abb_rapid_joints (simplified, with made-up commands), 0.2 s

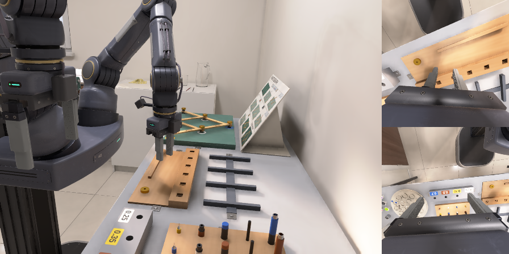R joints 16 -10 -15 113 -21 67 -25, 268 -421 255, 0 0 -100, 0 100 0, 110. L joints -26 50 17 105 -41 48 47, 369 -50 89, 0 0 -100, 42 91 1, 37. Torso joints 531. Base. Camera 543 -799 430, -12 94 -31, 99 14 4
T_ROB_R: MoveAbsJ [16.4,-9.6,-14.9,112.9,-21.3,67.1,-24.6], v10, fine, tool0;
T_ROB_R: g_MoveTo 110.0;
T_ROB_L: MoveAbsJ [-26.1,50.3,16.7,104.6,-40.7,47.6,47.2], v10, fine, tool0;
T_ROB_L: g_MoveTo 36.8;
Set_torso [531.0];
Set_base [0.0,0.0,0.0];

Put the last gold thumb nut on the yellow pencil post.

T_ROB_R: MoveAbsJ [16.4,-9.6,-14.9,112.9,-21.2,67.1,-24.6], v10, fine, tool0;
T_ROB_L: MoveAbsJ [-32.0,52.9,15.4,101.7,-37.9,47.4,57.4], v200, fine, tool0;
Set_base [0.1,-0.2,0.0];
